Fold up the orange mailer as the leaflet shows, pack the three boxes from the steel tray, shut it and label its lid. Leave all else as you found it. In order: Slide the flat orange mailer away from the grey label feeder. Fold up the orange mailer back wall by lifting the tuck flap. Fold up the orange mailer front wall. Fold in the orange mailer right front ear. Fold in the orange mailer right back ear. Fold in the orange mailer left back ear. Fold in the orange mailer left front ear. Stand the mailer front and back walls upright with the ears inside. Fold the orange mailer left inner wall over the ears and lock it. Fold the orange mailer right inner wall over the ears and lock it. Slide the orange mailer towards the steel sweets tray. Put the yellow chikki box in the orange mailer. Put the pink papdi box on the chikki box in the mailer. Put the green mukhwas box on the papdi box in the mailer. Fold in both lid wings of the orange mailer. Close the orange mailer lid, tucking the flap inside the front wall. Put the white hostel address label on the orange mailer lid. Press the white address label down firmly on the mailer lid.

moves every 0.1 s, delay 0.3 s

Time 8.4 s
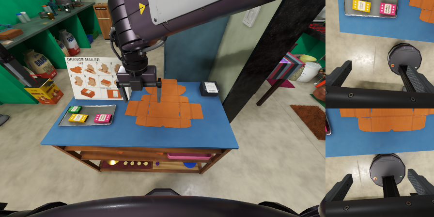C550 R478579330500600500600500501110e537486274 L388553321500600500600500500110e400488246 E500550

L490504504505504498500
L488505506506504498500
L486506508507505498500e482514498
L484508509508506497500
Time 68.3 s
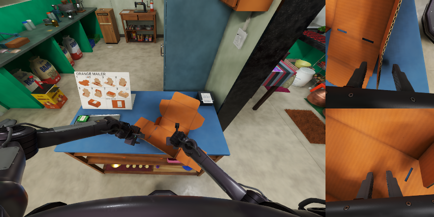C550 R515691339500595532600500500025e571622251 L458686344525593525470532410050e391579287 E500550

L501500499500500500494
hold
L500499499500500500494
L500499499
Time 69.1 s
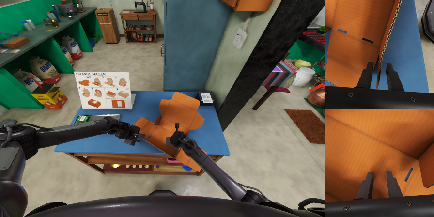C550 R515691339500595532600500500025e571622251 L458686343525593525471532410026e391579287 E500550

L500499499500500500495
L500499500
L501499500500500500497
hold
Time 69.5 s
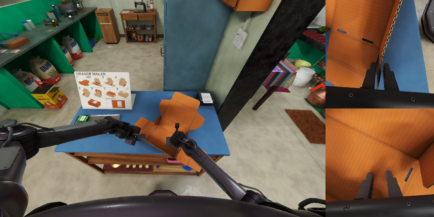C550 R515691339500595532600500500025e571622251 L458686343525594525470532410014e391579287 E500550

L501500499500500500497
hold
hold
L501500499500500500504
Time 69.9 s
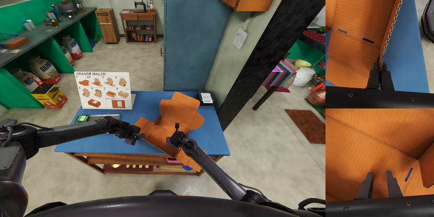C550 R515691339500595532600500500025e571622251 L458686344525594525470532410003e391579287 E500550

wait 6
L500499491498496501500
L500499483496492503500
L500499480494491503500
L501498481494492503500
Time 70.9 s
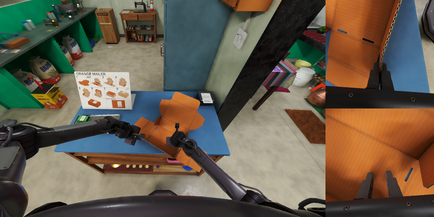C550 R515691339500595532600500500025e571622251 L458686344525594525470532410002e391579287 E500550

L503498481494492503500
L504498481494492503500
L504498481494492502500
L504498481493492502500e504500504
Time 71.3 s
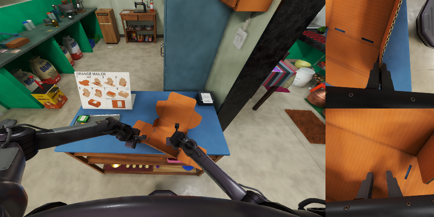C550 R515691338500595532600500500025e570623251 L458685337518596521480525405003e391580287 E500550

L505498481493492502500e506501505
L505498481493492501500e505502504
L506499482493491501500
L507499482493492501500
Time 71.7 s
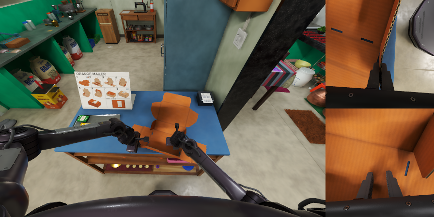C550 R515692338500595531600500500025e570623251 L459685329512598515492516402003e392581287 E500550

L507499482493492500500
L507499483493493500500
L505499488495496500500
hold
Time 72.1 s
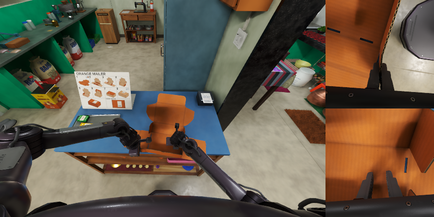C550 R515691338500595531600500500025e570623251 L461685321508599507505507400003e394582288 E500550

hold
hold
L501499501497506499500
L500499503496512499500
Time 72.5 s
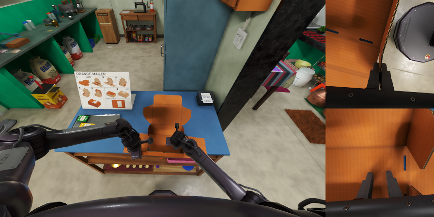C550 R515691338500595531600500500025e570623251 L462684317507600502513501401002e395583289 E500550

L501499504497514499500
L501499504498515499500
L501499503501516500500
L501499502504517500500
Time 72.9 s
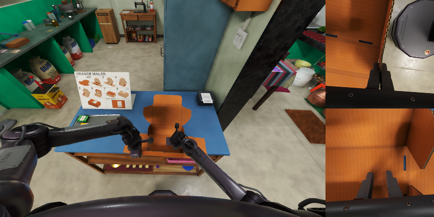C550 R515691338500595531600500500025e570623251 L462684318507600499502498400003e397583290 E500550

L501499502506517500500
L501499502505516500500
L501499501503510500500
hold
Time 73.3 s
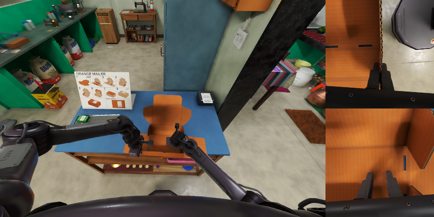C550 R515691338500595531600500500025e570623251 L463684320507600501479502402002e397582291 E500550

hold
L501499501501508501490
L502499503502515501500
L502498503503517502500
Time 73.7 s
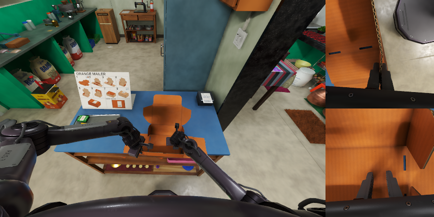C550 R515691338500595531600500500025e570623251 L463684320507600505468507405002e397581291 E500550

L503498503503517502500e505494507
L503498503503517502500
L503498503503517503500
L503498503503517503500
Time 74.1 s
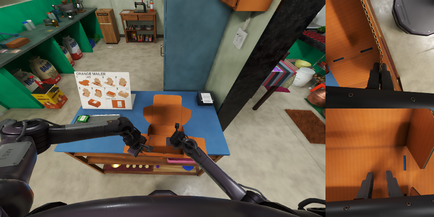C550 R515691338500595531600500500025e570623251 L463684322507599507450510414002e397580292 E500550

L504498502503516503500
L504498502503516504500
L504498502503515504538
L502499501501509503500
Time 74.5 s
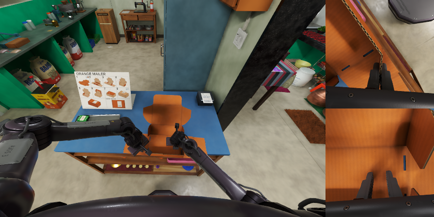C550 R515691338500595531600500500025e570623251 L465683323506599511430512430002e399578294 E500550

L501499500
hold
hold
hold
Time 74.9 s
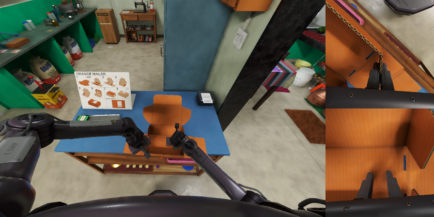C550 R515691338500595531600500500025e570623251 L466683324505599513418511443011e400577296 E500550

L499497499
L498485497501496499500
L497472494501493498500
L496466493501491498500e487484496
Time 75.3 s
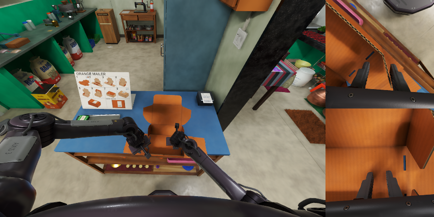C550 R515691338500595531600500500025e570623251 L466683324504599513418511443040e401577297 E500550

L496468493501490498460
L497480494500488497500
L498493496499485496500
L498499497498483496500
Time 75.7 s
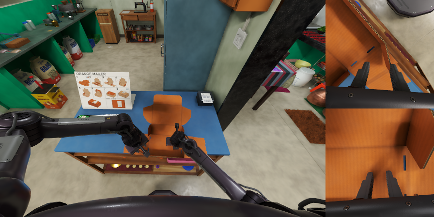C550 R515692338500595531600500500025e570623251 L464671321505599515425514435040e396573295 E500550

L498499497498482495500
L498498497499482495500
L498498497499483495500
L498499496499483495500
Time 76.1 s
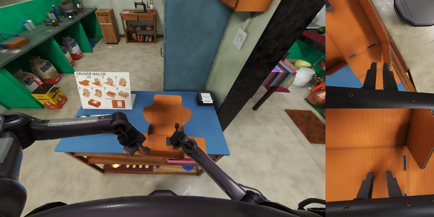C550 R515692338500595531600500500025e570623251 L463668320508599515444517419005e392571292 E500550

L497499497499483495500
L497499497499483496500
L498499497499482496500
L498499497499482495500
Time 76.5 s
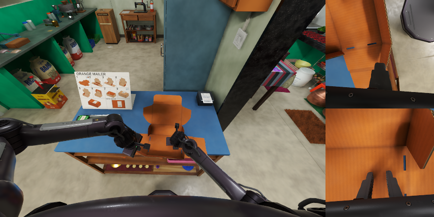C550 R515692338500595531600500500025e570623251 L462667318511598516469519407000e388572288 E500550

L498499496499483495500
L499500496499483495500
L499501495498483495500e495499494
L499501495499483495500
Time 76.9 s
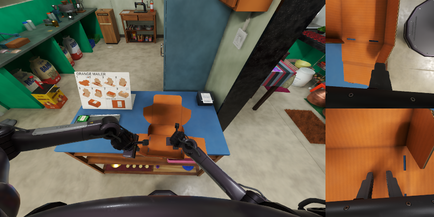C550 R515692338500595531600500500025e570623251 L461667317513597518496519402000e385573284 E500550

L499501495499483496500
L499502494499483496500
L499503494499482495500
L499503494499482495500
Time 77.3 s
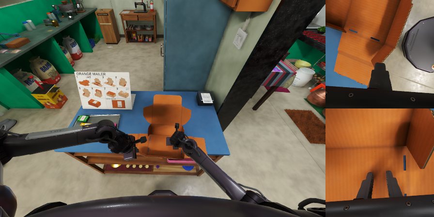C550 R515692338500595531600500500025e570623251 L460667315516597520523516404000e382573280 E500550

R501506500 L500504492499483495500
L500505492499483495500
L500505492499483495500
L500504492499483495500
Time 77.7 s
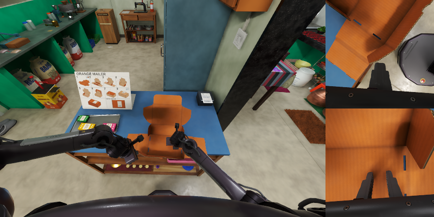C550 R515692338500595531600500500025e570623251 L459668312517596523549512414000e380575276 E500550

L500505491498483495500
L500505491498483496500
L500505492499482496500e498502495
L500506493499482495500e498501495
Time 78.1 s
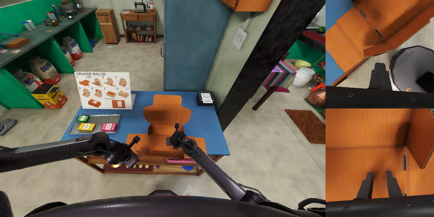C550 R515692338500595532600500500025e570623251 L459671309518595526571506430000e378576272 E500550

L500508494499483495500
L500512497499483495500
L501515502499483495500
L502519506499483495500
